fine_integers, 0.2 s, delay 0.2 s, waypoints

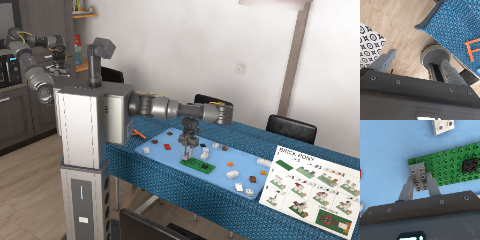R 254 -467 44, 0 -1 -100, -42 -91 1, 30. L 445 389 311, 0 0 -100, 0 -100 0, 110. Base. Camera -1428 -602 1025, 91 10 -41, 14 -99 7
25422,-46681,4436,30611,-6713,-15,3046,44499,38882,31126,31415,3,-20,11000,0,0,0

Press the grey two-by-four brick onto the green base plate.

25153,-46102,3930,30712,-6595,-3,1957,44461,38891,31136,31412,4,-11,11000,1,0,1
